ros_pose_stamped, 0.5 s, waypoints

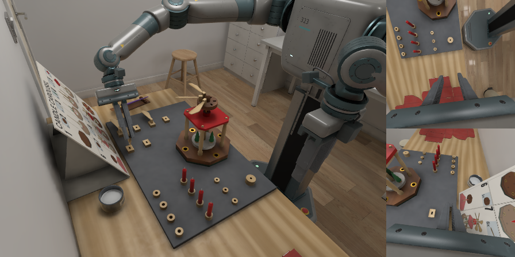R 790 -127 93, 2 60 -80, 100 -3 0, 8. L 520 331 224, 1 0 -100, -100 -1 -1, 45. Base. Camera 952 495 622, -44 -65 -62, -85 52 6
right_pose: {position: {x: 0.7896, y: -0.1266, z: 0.0925}, orientation: {x: -0.680, y: -0.660, z: -0.228, w: 0.223}}
right_gripper: {position: 0.0077}
left_pose: {position: {x: 0.5199, y: 0.3310, z: 0.2241}, orientation: {x: -0.710, y: 0.705, z: -0.002, w: 0.003}}
left_gripper: {position: 0.0446}
base: {forward: 0.0000, left: 0.0000, turn_left: 0.000}

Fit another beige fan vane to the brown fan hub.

right_pose: {position: {x: 0.7902, y: -0.0737, z: 0.1621}, orientation: {x: -0.849, y: -0.424, z: -0.284, w: 0.139}}
right_gripper: {position: 0.0000}
left_pose: {position: {x: 0.5200, y: 0.3310, z: 0.2241}, orientation: {x: -0.710, y: 0.705, z: -0.002, w: 0.003}}
